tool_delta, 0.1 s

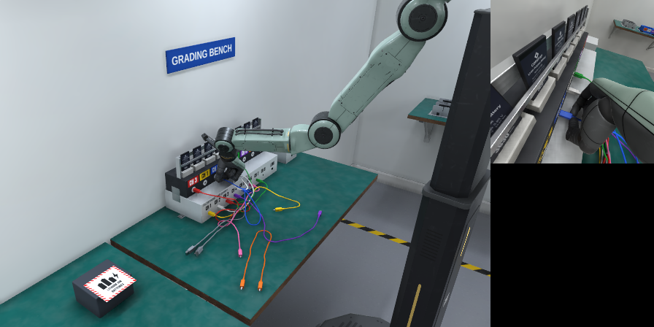R -82 764 1376, -38 92 6, 63 21 75, 0, tips 19 44 129, 25 66 131, 8 54 76, -13 52 67. Base. Camera 860, 1 45 90, 100 -2 0

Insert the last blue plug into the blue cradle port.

R509496503500500499501t508529480i507471479m500500500r500500500 B500500500
